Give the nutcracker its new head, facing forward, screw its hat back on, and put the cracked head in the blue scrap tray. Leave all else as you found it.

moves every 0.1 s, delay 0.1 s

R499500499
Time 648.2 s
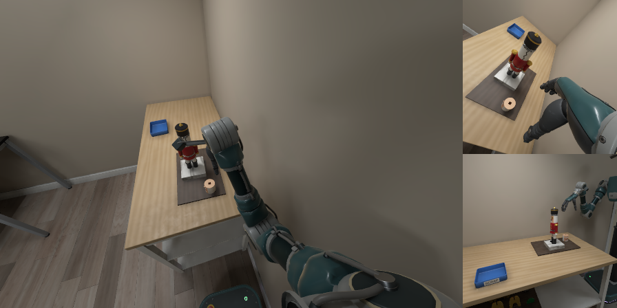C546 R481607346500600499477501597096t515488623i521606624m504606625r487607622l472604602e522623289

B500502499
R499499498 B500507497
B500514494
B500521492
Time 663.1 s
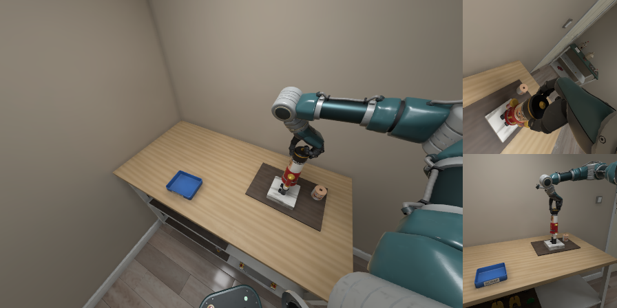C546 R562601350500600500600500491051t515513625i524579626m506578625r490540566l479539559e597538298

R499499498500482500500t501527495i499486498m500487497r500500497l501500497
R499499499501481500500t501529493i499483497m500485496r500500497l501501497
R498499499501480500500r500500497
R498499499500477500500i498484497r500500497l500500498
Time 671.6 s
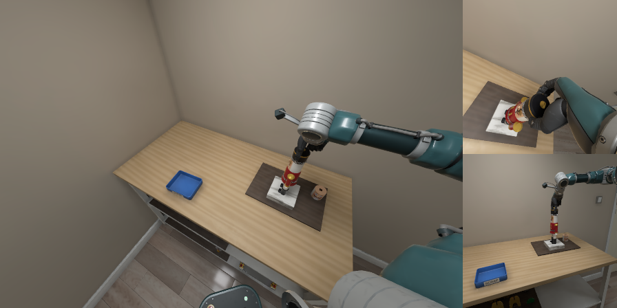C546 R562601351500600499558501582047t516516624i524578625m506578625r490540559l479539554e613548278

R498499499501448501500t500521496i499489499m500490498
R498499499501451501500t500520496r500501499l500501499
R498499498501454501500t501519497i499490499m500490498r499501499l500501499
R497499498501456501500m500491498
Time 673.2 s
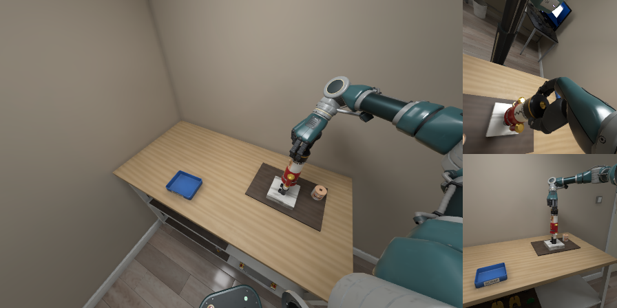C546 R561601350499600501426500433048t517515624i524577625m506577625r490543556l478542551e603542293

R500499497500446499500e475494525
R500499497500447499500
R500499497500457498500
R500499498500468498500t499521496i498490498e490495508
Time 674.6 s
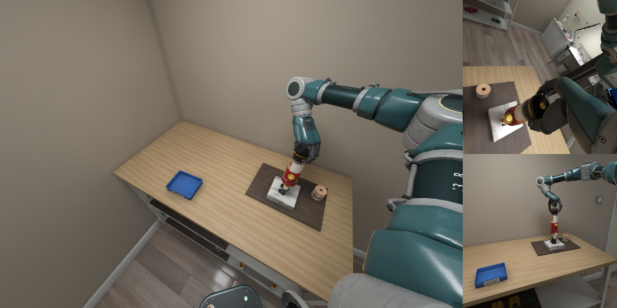C546 R562601350499600500523500403051t516512624i524579625m506578625r490543556l478542551e591538304

R499499498500524499500t500496500i500505500m500505500r500500501l500500501
R499499499500537500500t500494500i500506500m500507500r500499504l500499503e508503493
R499500498500547500500t500495500r500497505
R499499498500551500500t499498500r500498506l501498506
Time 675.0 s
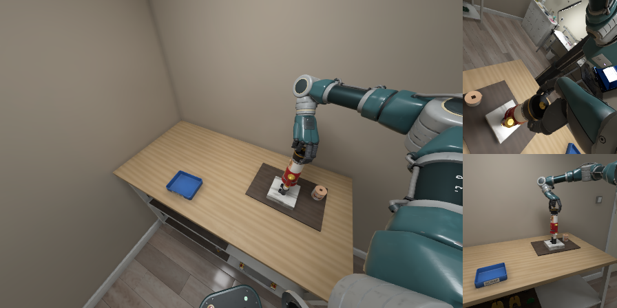C546 R562601350500600500489500401060t516508625i524584625m506584625r490542557l478541552e593539302

R499499498500552500500r500499503l500500503e525509474
R499499499501553501500r500500502l500500503
R498499499501553501500t500501500r500500502l500500502e528508464
R498499498500553500500
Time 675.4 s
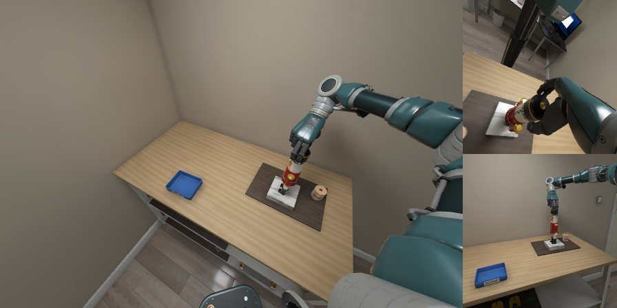C546 R562601350501600500423500436065t515506625i524586625m506587625r490540562l478540557e603543292

R498499498500553500500r500500502
R498499499500553501500r500500502l500500501
R498500499501553500500
R498499499501551500500
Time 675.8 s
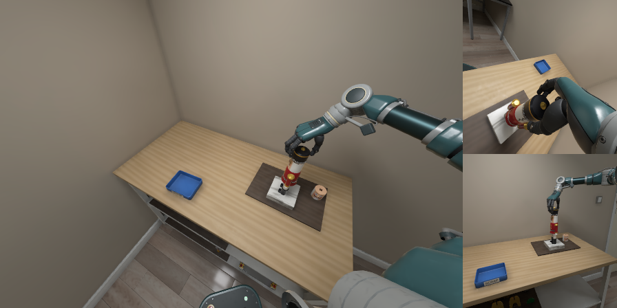C546 R562601350500600499400500509065t515507624i524586625m506587625r490540565l478540559e614549275

R498499499501548500500l501499501
R499499499501545500500
R499499499501544500500
R499499499500544500500
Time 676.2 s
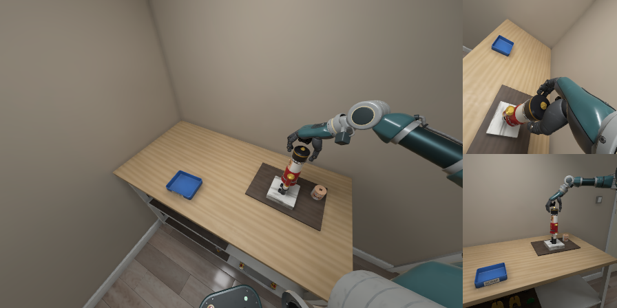C546 R562601351500600500431500573065t515507624i524586625m506587625r490540566l479539560e619556263

R498499499500545500500
R498499499500545500500
R499500499500546500500
R500500499499549499500e490484529
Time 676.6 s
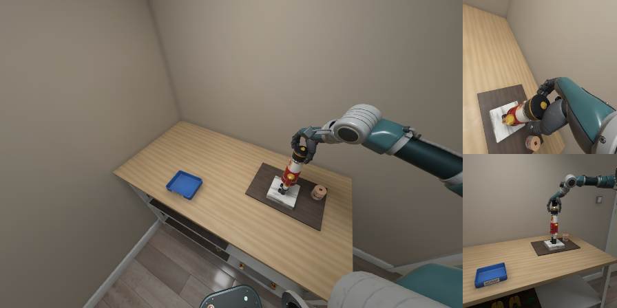C546 R561601351499600500490500599065t515507624i524586625m506587625r490540566l479539560e619556263

R500500498499551499500e485476538
R499499499500553499500
R500499499499554499500
R500499498498553499500e471475544
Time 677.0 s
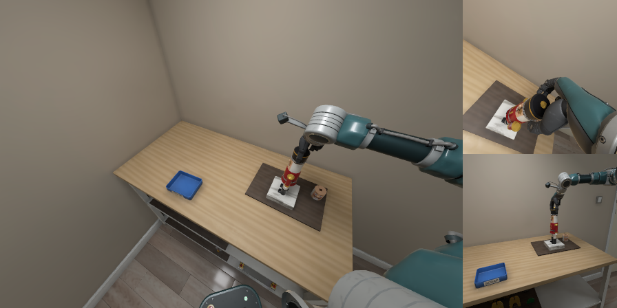C546 R562601351499600501560500580065t515507624i524586625m506587625r490540566l479539560e613547278

R500499498498553499500
R500498497499553499500
R500499497499546499500
R500499497498535499500
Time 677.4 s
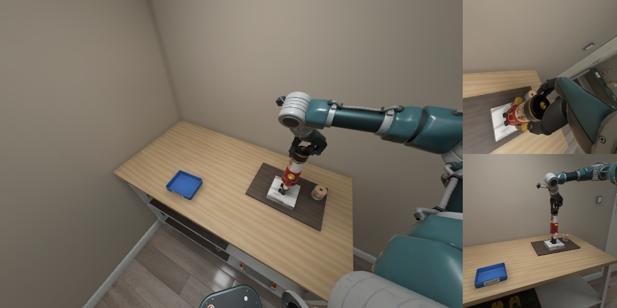C546 R562601351499600501599501515065t515507624i524586625m506587625r490540566l479539560e601539294

R499499498499520500500
R499499498499508500500
R499499498
hold
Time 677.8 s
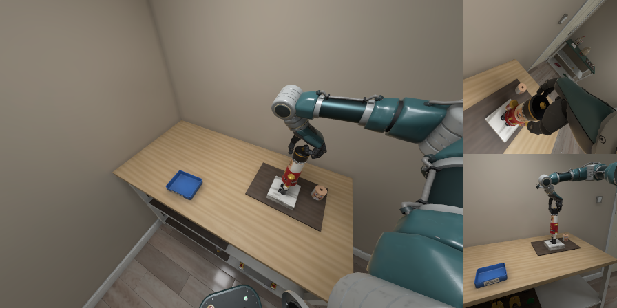C546 R562601350500600500598500481065t515507624i524586625m506587625r490540566l479539560e597539299

Rt500501500i499498500m500499500
R499500499500499500500t500506500i499494500m500493500
Rt500511500m500489500
R499499498500498500500i500495500m500495500e500496499
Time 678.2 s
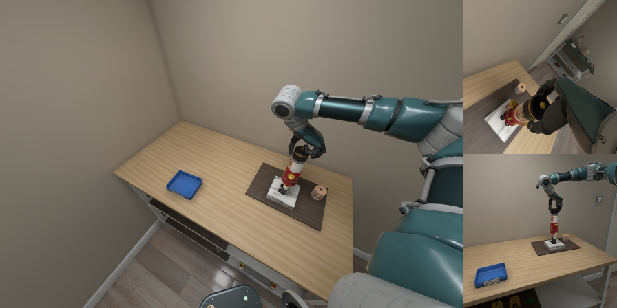C546 R562601350500600500598500482057t515510625i523582625m506583625r490540566l479539560e597539299

R499499498500496500500t500499500i500495500m500495500
R499499498501488500500t500501500i500499500m500499500
R500500498501479500500t500512499i500494500m500493499r500500498l500501498
R499499499500466500500t501524496i499489499m500489497r500500497l500500497
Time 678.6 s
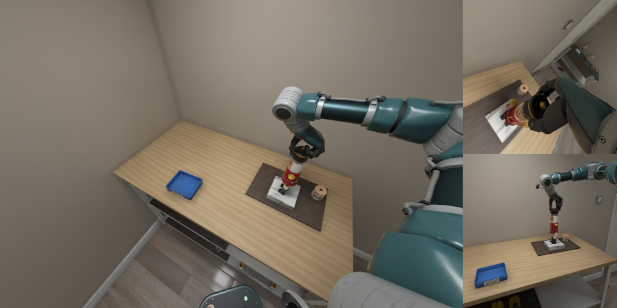C546 R562601350500600500600500494051t515512625i523579625m506578625r490540566l479539560e598538298

R499499499500455500500t501529494i499487498m500487496
R499499498501449500500r500500497l501500497e529513464
R498499498501447500500t502529493i499485497m500484496r500500497
R498499499501447500500t501528494m500485497l501501498
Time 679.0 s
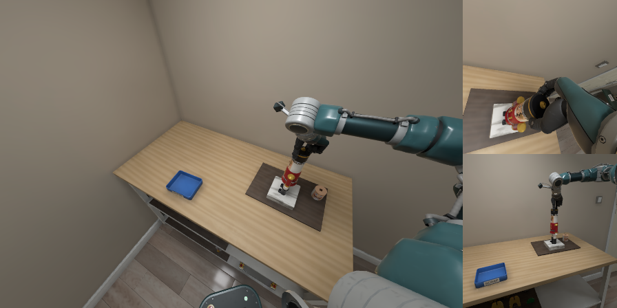C546 R562601350500600500576500565047t516515624i524578625m506577625r490540561l479539556e609544283

R498499499501447501500t501525495i499486498m500486497r500500497l500500498
R497499498501448501500t501523495i499487498l500500498
R497499498501449500500t501520496i499489498m500489497r500501497l500500498
R497499498500451500500t500516498i499491499m500490498l500501498
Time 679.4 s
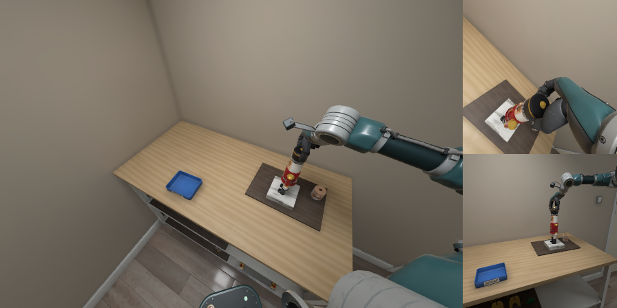C546 R562601351500600500519500598047t515515625i524578625m506577626r491540559l479540553e616552269

R497499498500453501500t500515498m500491498e504514479
R497499498500455502500i499492499r499501499l500501499
R497499498500456502500t502516498l500501499
R498499498500456501500i499492499m501490498r499501499
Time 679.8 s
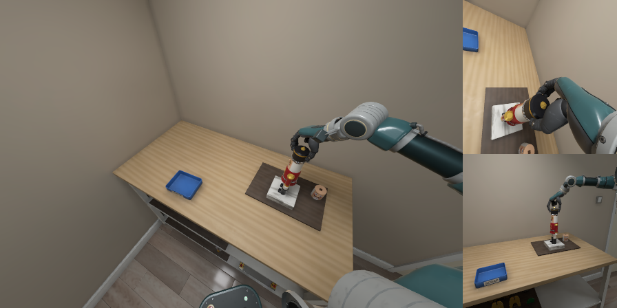C546 R562601351501600500452501588048t514514624i524577625m506577626r490541557l479541552e619557261

R498499498500454501500t503517498i499491499r500501499l500501499
R498499497500452501500
R498499497501451500500e489481531
R498499497501449500500
